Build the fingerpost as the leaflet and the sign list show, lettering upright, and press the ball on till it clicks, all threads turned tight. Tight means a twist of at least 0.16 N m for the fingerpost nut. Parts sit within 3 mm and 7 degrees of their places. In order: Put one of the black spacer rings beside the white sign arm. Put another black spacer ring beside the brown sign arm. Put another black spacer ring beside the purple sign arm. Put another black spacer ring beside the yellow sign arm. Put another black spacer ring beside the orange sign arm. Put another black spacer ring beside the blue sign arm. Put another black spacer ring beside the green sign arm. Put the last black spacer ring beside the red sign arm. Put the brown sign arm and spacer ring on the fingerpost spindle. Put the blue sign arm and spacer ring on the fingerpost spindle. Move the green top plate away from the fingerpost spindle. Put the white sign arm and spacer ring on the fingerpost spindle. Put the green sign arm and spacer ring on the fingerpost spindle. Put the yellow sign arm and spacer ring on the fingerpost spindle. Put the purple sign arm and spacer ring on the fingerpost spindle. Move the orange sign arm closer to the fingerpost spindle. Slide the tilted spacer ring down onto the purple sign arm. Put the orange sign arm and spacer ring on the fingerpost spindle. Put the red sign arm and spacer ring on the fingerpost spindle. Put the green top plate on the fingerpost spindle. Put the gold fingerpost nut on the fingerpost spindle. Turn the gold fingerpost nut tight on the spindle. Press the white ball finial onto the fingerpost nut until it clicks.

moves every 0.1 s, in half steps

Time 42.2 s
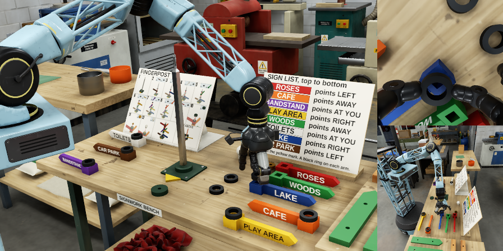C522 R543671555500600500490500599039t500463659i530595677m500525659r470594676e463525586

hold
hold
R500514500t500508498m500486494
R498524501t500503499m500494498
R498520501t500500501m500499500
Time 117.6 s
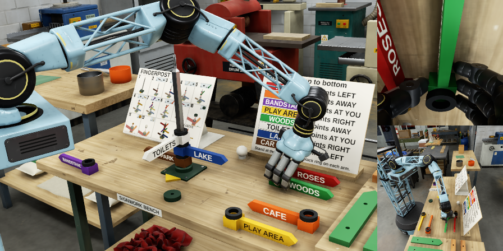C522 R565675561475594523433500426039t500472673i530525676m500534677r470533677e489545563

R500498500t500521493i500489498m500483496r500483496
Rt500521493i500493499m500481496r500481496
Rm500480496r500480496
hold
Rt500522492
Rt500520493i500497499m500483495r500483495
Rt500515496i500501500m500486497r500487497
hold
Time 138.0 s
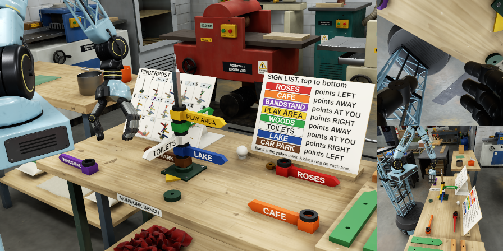C522 R427637580498594465600499491070t500452676i530545678m500546678r470546678e381470580

R415548575503432501500e416534527
R414550577501432502500e412540527
R410554579500432500500e416544526
R413558580503436501500e421546523
R417562574503442501500e424552525
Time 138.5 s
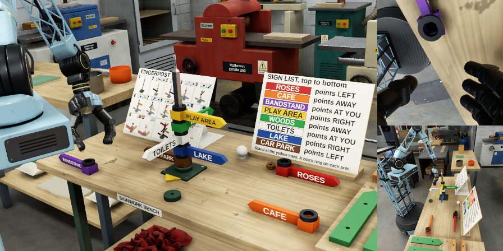C522 R404651600518594470586500551070t500452676i530545678m500546678r470546678e359481587

R424568565503448501500
R443568547503460501500
R468560527503474501500
R487536511503488501500
R499512503500496500500
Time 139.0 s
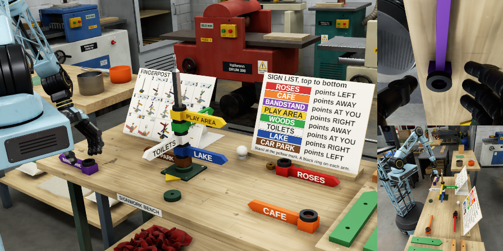C522 R391666611526594477565500576070t500452676i530545678m500546678r470546678e347494593

R502500499
hold
hold
hold
R502498499
R502498499
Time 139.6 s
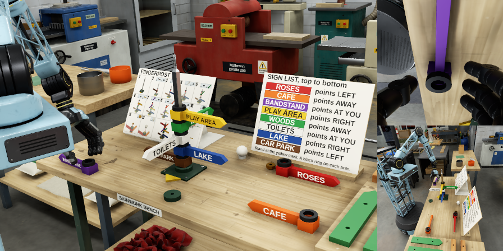C522 R391666611526594477565500576070t500452676i530545678m500546678r470546678e347494593

hold
hold
R501524497t500502500i500498500m500498500r500498500
R502546495t500505500i500495500m500495500r500495500
R502548495
R499532498t500505500i500495500m500495500r500495500
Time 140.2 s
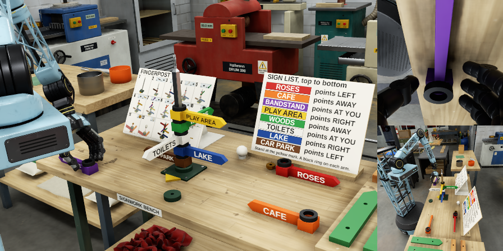C522 R392673611526594477565500576064t500455676i530542678m500542678r470542678e347500597

R499514496503502501500i500499500m500498500r500498500
R499506498t500509498i500495500m500495499r500495499
Rt500515497i500491499m500492498r500492498
Rt500514497
Rt500498501i500499501m500500501r500500501
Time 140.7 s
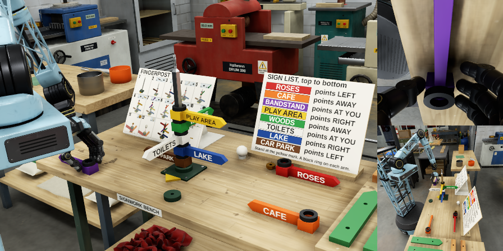C522 R392675611526594479566499575043t500468674i530537677m500534677r470535677e347501598

R499500498t500494502i500498501m500499501r500502501
R499496498i500495501m500502501
Ri500491501
Ri500489500
Ri500488500
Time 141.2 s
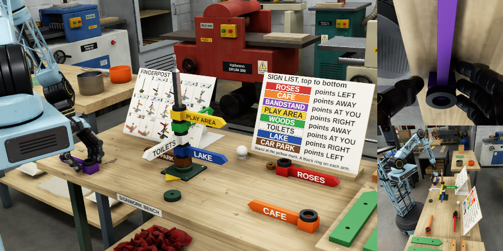C522 R392674610526594478566500575050t500462676i530530678m500536678r470536678e348501598

Ri500488500
Rt500501500i500496500
Rt500512497i500498498m500494499r500494499
Rt500523494i500494497m500488498r500488498
Rt500530490i500489495m500483496r500484496
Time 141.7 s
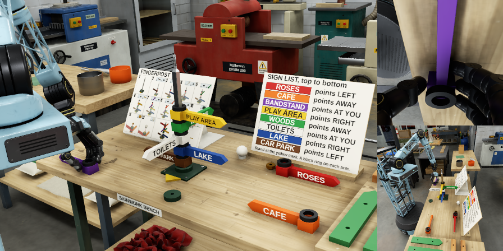C522 R392674610525594478566500575040t500470674i530520677m500533677r470533677e348501598

Rt500523492
R502496499500498500500t500524491i500488496m500482496r500484496
R506472500500496500500
R515442501500490500500
R535410502500480500500t500524491i500488496m500480494r500491498
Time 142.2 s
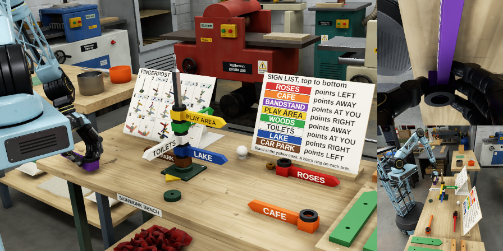C522 R393669611526594479563500578038t500472674i530519676m500533678r470527676e348496595

R556392500500468500500
R571386501500462500500
R577390501499458498500
R580392502499454498500
R580392502499450498500
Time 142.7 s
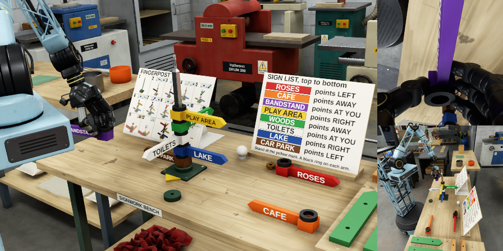C522 R411640612532594490532499595037t500473674i530519676m500533678r470527676e359472578

R577394499499450498500
R572396498499450498500
R566398499499452498500e548430407
R566400499500452500500e549436402
R562404496500454500500e557442402
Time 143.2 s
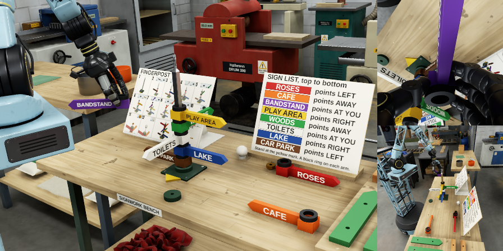C522 R430613612533594506487499599036t500474674i530518676m500533678r470527676e374452553

R561408496500456500500e562450399
R559412497500458500500e559458401
R556416496500462500500e552466406
R555418494500464500500
R555420494500464500500
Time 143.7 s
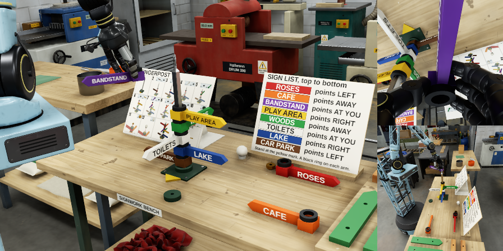C522 R445590611529594518451498587035t500474674i530518676m500532678r470527676e389441528

R556424490500466500500
R560428488500468500500
R563432485500470500500t500521492i500488496m500480494r500492499
R569442480500472500500
R578448475500474500500
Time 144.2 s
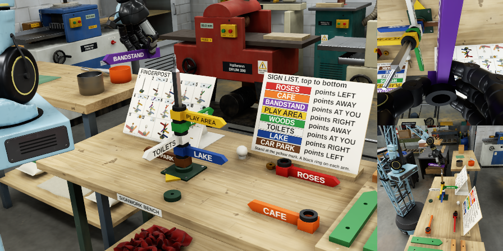C522 R461571608522594526428498569035t500475674i530518676m500532678r470526677e393438513

R578462468500476500500
R573480466500482500500
R554494473500490500500
R525502486500496500500
hold
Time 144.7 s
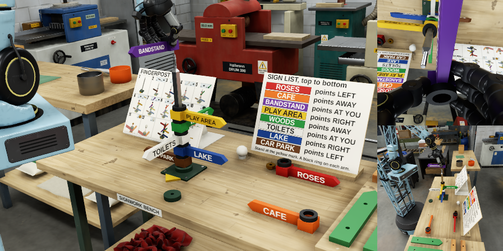C522 R477566602518594529419497559035t500474674i530517676m500532678r470526677e397438512

hold
R500498500
R505500492503500501500
R510500475507502502500
R513498461511504502500
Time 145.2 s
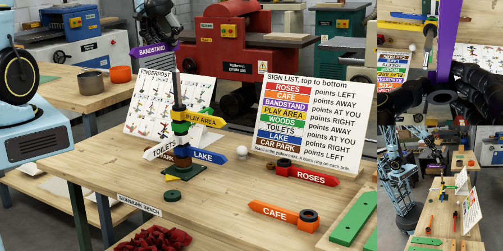C522 R477567600518593531419496559035t500474674i530517676m500532678r470526677e396438511

R514496458512504504500
R513502467510504503500
R509514478507504502500
R504530488
R500548496m500479493
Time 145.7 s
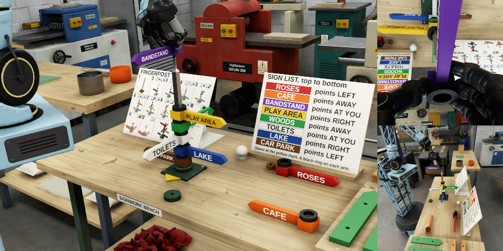C522 R480569593517591538421490561035t500474674i530517676m500532678r470526677e396438507

R500558500
R500558500
R499550498
R500544500
R500540500e518508532
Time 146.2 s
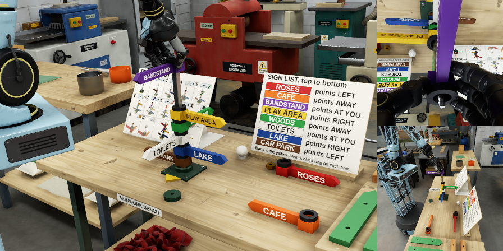C522 R480583593517591538421490561035t500474674i530517676m500532678r470526677e403440516

R500534500
R500524500
R500512500
hold
hold
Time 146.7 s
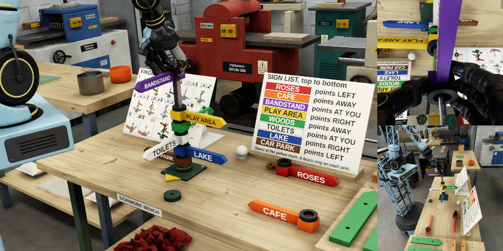C522 R480589592518591538422490561036t500473674i530518676m500532678r470526677e405441520

hold
R500520500
R500544500
R501568502
R501576502
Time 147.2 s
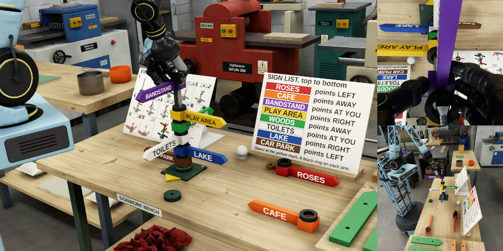C522 R480599592518591538422490561037t500473674i530518677m500532678r470527677e411443524

R500572500e566526528
R500564500
R500546500e559520499
R499528498499498503500e551514481
R500514500501498502500e545508472
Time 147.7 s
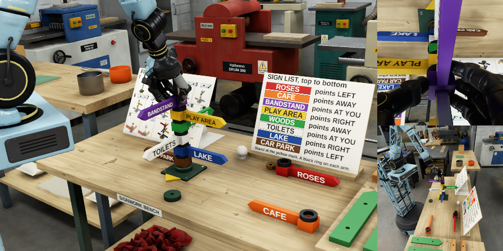C522 R480612592517591537421490561038t500472675i530518677m500533678r470527677e427448526

R499510503e540508470
Re526506477
hold
hold
R498504501t500519493i500491497m500483494r500494498
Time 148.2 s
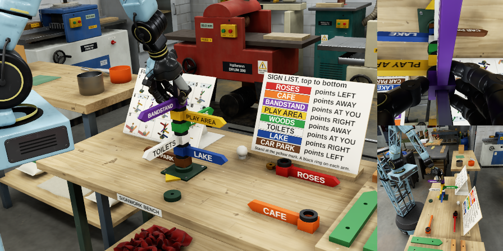C522 R480612592517591538421490561038t500472675i530518677m500532678r470527677e432449522

R498504501502500499500t500507498i500497499m500493498r500498499
R498502501504500499500t500499500i500501500m500501500r500501500
hold
R501500502i500501500m500501500r500502500
Rt500499500i500501500
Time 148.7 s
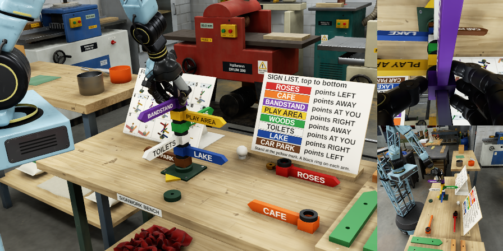C522 R480612592518590539421490561042t500469675i530520677m500535678r470528677e438450515

Rt500498500i500502500m500502500r500504501
R493488494t500494500i500508500m500506500r500507501
R480466480t500488501i500516501m500509500r500512501e441472492
R462446461500502500500t500486501i500520501m500511500r500513500e409458479
R453442439499508498500t500487501i500519501m500511500r500512500
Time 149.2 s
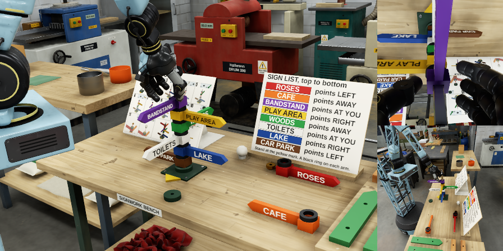C522 R475605587519590539422489562063t500458676i530536678m500544678r470540678e428445513

R456444429499512498500t500492500m500506500
R492470416498518501500
R536496399496528501500m500499500
R570518392494534502500m500498500
R581526399494538502500
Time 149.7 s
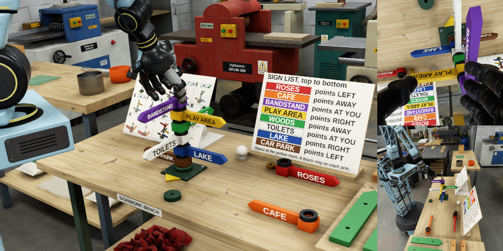C522 R481601563527591532438491578072t500452676i530545678m500547678r470546678e412440505

R587530407496542500500m500498500
R593536411496544500500
R596542415494546500500
R596546419494546500500
R593550424494548500500
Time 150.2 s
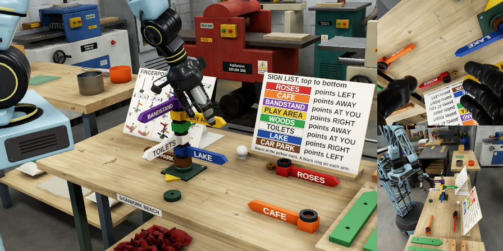C522 R506611541535592516474493596071t500452676i530545678m500546678r470546678e428445508

R595554423494550500500
R595558430494548500500
R593564435494548500500
R590566438496546500500
R586566446496542500500
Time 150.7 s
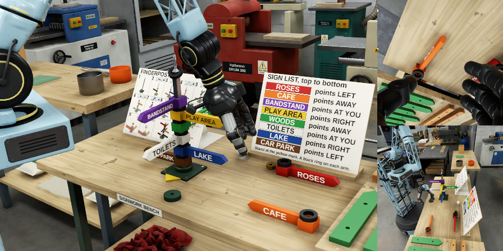C522 R530627523536593498516496599071t500452676i530545678m500546678r470546678e449458525

R582566450496540500500e572584588
R577570456496538501500e570590578
R577574456496538501500e575594562
R579578455496536501500e576598548
R578582458497534499500e577602535
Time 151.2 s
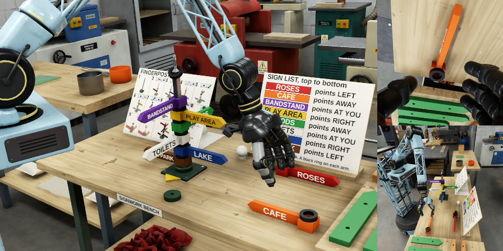C522 R550646511530594484549499587071t500452676i530545678m500546678r470546678e468482544

R576590458498532501500e579608517
R571592460498528501500e575604501
R554584469499518498500e562586489
R534566483499508498500e543562488
R516536492
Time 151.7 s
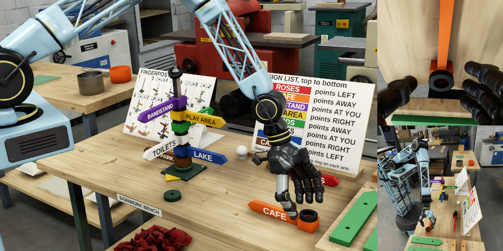C522 R564667503526594478564501577071t500452676i530545678m500546678r470546678e485506546

hold
hold
hold
hold
R500504500i500499500
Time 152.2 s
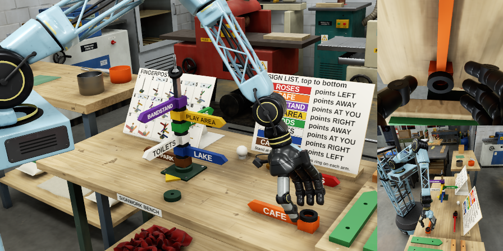C522 R565667503526594478563500577071t500452676i530545678m500546678r470546678e486508545

R500522500500502500500t500504500i500496500m500496500r500496500
R501540502t500505500i500495500m500495500r500495500
R500542500i500495500m500495500
R502528499t500505500i500496500m500495500r500495500
R500514500t500503500i500498500m500498500r500498500
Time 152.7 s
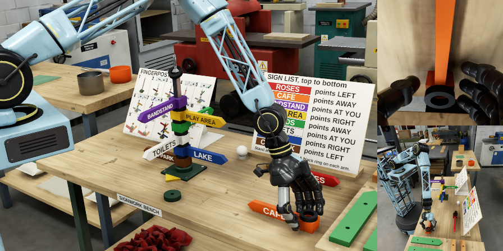C522 R565674503526594478564500577060t500457676i530539678m500540679r470540678e489513545

Rt500509499i500495500m500495499r500495500
Rt500515497i500492499m500492498r500492499
Rt500513498r500493499
R497504499t500499501i500499500m500500501r500499500
R497500499i500498501m500499501r500501501
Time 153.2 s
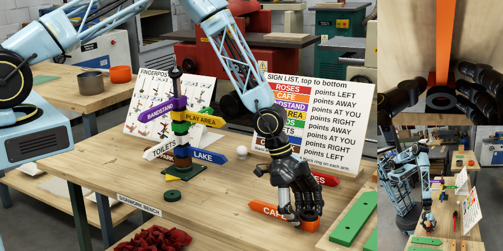C522 R565675503526594479564499577045t500467675i530535677m500535678r470535678e490513544

R499498498i500495501m500502501
Ri500491501
Ri500489500m500501500
R498500501i500488500
Ri500488500
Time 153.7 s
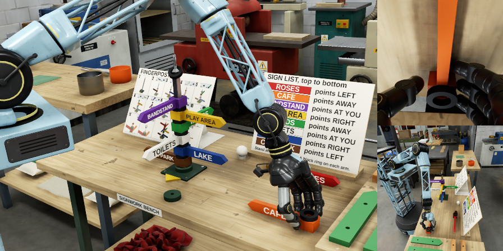C522 R565674503526594478564500577050t500463676i530524678m500536678r470536678e489513544

Rt500505499i500499499m500497499r500497499
R500500500t500517496i500496498m500491498r500490498
Rt500527492i500492496m500486497r500485497
Rt500527490i500489496m500485497r500485496
Rt500525491i500489497m500483496r500483496
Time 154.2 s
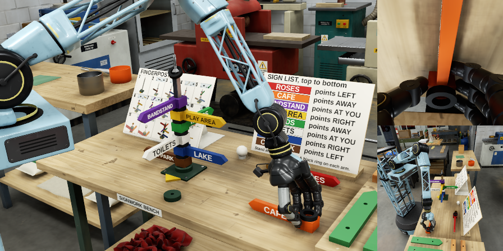C522 R565675503526594478564500577038t500471674i530519676m500532677r470532678e489513545

R501496502m500482496
R497474508500502500500
R491446516500506500500i500489496
R479418536500514500500e449446545
R469404553500522500500e432438558
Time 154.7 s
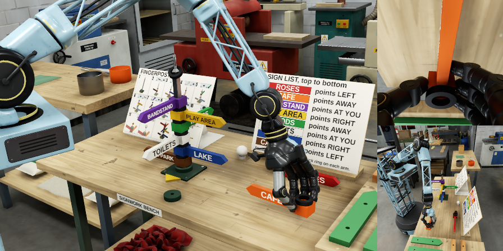C522 R562662508525594477569500572038t500471674i530519677m500532678r470531678e483506550

R462398564500526500500e420438566
R456402570500530500500e416440560
R452404576500534500500e418440548
R450406577498536501500e416448549
R448406577498538501500e411462557
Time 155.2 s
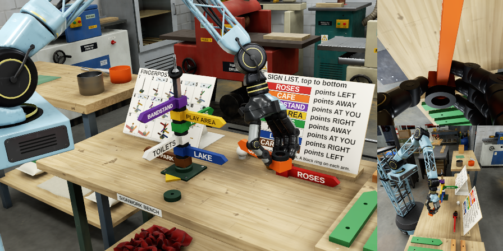C522 R549637527518594471587499550038t500471674i530519677m500532678r470531678e461489563

R445408576498540501500e407472561
R445408574500542500500e410476555
R444408572501542502500
R441406571499542503500
R440404568499542503500
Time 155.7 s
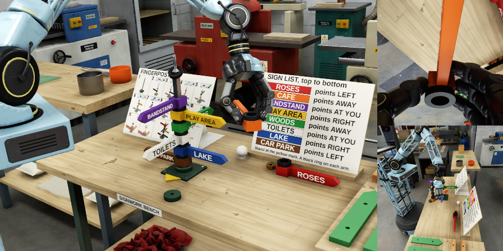C522 R534612546507594467599498515038t500471674i530519677m500532678r470530678e438481575

R439404566498544501500
R438404562498544501500
R436406563498542501500e431478511
R435404561501540502500e434478506
R433406562501540502500e439476502
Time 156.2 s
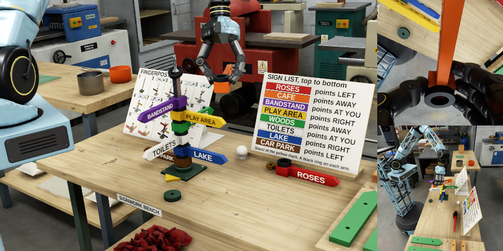C522 R517587562495594467597497478038t500471674i530519677m500532678r470530678e418474578

R430410563499538503500e441476497
R427418568499536503500e441480497
R426424575499534503500t500524491i500488496m500479493r500490497e444486498
R427440583499532503500e448492505
R429456589501528502500e453500511
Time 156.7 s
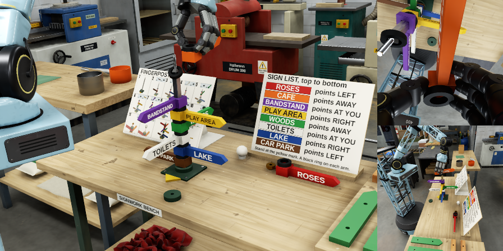C522 R497568581485594470586497449038t500471674i530518677m500532679r470526677e402468577

R439476583501522502500
R455492568501516502500
R476500539
hold
R498500501
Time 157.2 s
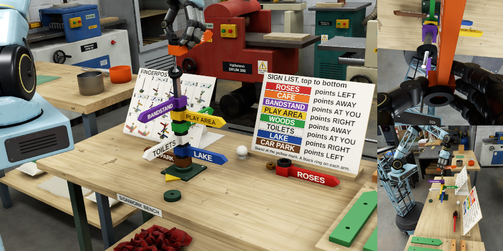C522 R489566592482594471581498442038t500471674i530518677m500532678r470526677e395470579

R500500500
hold
hold
R514504474
R528512444
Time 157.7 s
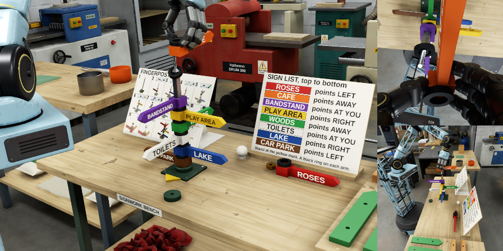C522 R491567589482594471581498442038t500471674i530518677m500532678r470526677e396469579

R544530419498502501500
R551548408e543514507
R552566412497500499500
R549578420497500497500
R547588427495500498500
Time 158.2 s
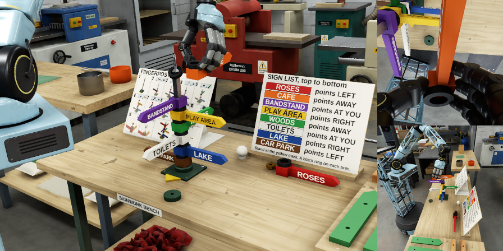C522 R503583567481593469581497441038t500471674i530518677m500532678r470526677e409473580

R545598434t500524492m500478493r500491498
R544602441497500499500e562554528
R540604442497500497500e562558528
R537606445497500497500e562560523
R536608448497500497500
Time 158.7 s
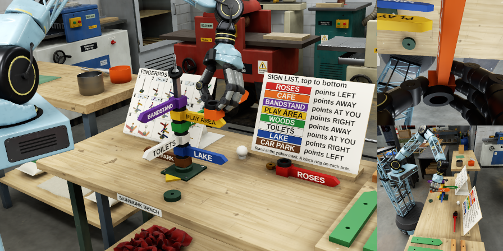C522 R514611552481592466580495441038t500471675i530518677m500532679r470526677e427488587

R534610449497500497500
R531610452497500497500
R530612455497500497500
R530612455497500497500e560578512
R526614456e559584510
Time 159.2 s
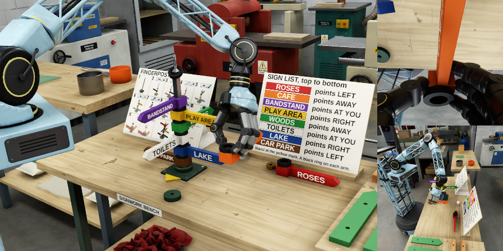C522 R523640539481591463580492440038t500471675i530518677m500532679r470526677e445507590

R523616459497500497500e559582503
R522616462e557580498
R518614470
R511596479
R507574489
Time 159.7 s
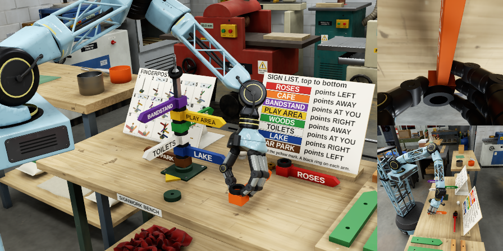C522 R527669531481590461580491440038t500471675i530518677m500532679r470526677e460528590

R503544497
R502522499
R500510500
R500508500
hold
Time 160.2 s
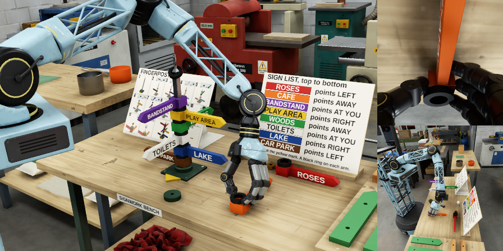C522 R528674531482591462580491440038t500471675i530518677m500532679r470526677e462533589

hold
Rm500477492r500491498
hold
R500500500498500501500t500518494i500491497m500483495r500493499
R498500501496500501500t500506498i500497499m500494498r500498499
R498500501496500501500t500499500i500501500m500501500r500501500
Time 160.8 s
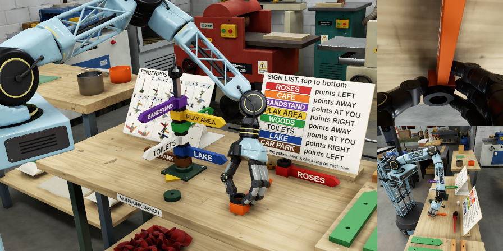C522 R527674531481590460580490440039t500471675i530519677m500533679r470526677e462534590

R501498502
Ri500501500m500501500r500502500
Rt500499500i500501500
R500494500t500498500i500503500m500503500r500503500
R499466498503500501500t500493500i500509500m500506499r500507500
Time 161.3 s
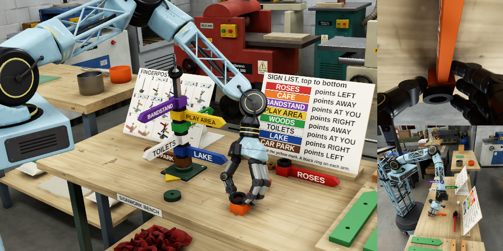C522 R528673531481590460580490440045t500468675i530522677m500536679r470529677e461534590

R500434500508498499500t500487500i500516500m500509499r500511500e485440493
R498400501520496497500t500486501i500519501m500510500r500513501e468418495
R497384503528494496500t500487501i500518501m500511500r500513501e458414497
R496394506526494496500t500490500i500514500r500510500e465418487
R497420508518496497500t500494500i500509500e478430481
